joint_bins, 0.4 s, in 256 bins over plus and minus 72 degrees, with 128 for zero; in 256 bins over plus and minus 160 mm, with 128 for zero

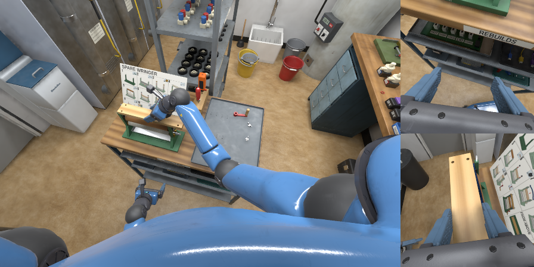R joints -26 25 91 -152 78 -35, 590 143 1140, 31 65 -69, 90 -43 0, 55. L joints 3 -36 108 18 -32 148, 334 193 887, 66 -13 -74, -27 -96 -8, 94. Torso joints 838. Base. Camera 97 -10 1748, 50 -8 -86, -16 -99 0

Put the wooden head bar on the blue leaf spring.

125 146 94 128 112 123 123 128 128 128 128 128 129 255 128 128 128 128
